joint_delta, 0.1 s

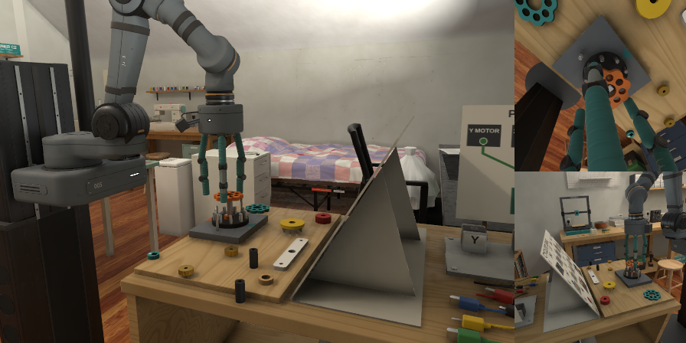R joints -4 -6 6 130 -14 53 -95, 463 52 102, -1 0 -100, 100 0 -1, 75. Torso joints 729. Base. Camera 891 -716 330, -40 90 -20, 92 40 -2

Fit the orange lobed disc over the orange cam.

R499502513516510465509496 B500500500
